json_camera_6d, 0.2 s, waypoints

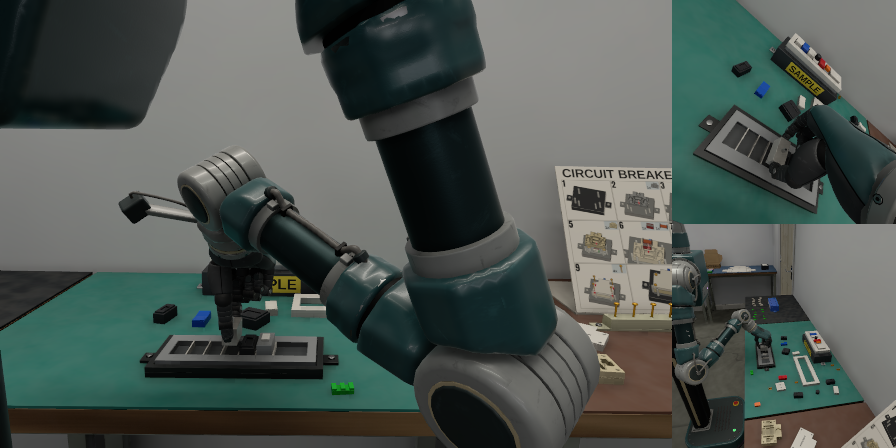R -140 133 627, -3 98 19, -2 -19 98, 21, tips 15 22 124, 15 71 125, 7 45 63, -10 42 56, -22 42 51. Base. Camera 309, 2 -98 -19
{"arm": {"position": [-0.140, 0.133, 0.627], "rotation": [-0.999, -0.028, -0.022, -0.016, -0.193, 0.981], "gripper": 0.021, "thumb": [0.015, 0.022, 0.124], "index": [0.015, 0.071, 0.125], "middle": [0.007, 0.045, 0.063], "ring": [-0.010, 0.042, 0.056], "little": [-0.022, 0.042, 0.051]}, "base": [0.000, 0.000, 0.000]}

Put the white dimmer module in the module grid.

{"arm": {"position": [-0.140, 0.136, 0.627], "rotation": [-0.999, -0.029, -0.022, -0.016, -0.193, 0.981], "gripper": 0.006, "thumb": [0.016, 0.038, 0.120], "index": [0.017, 0.055, 0.121], "middle": [0.007, 0.044, 0.063], "ring": [-0.011, 0.043, 0.056], "little": [-0.021, 0.041, 0.052]}, "base": [0.000, 0.000, 0.000]}
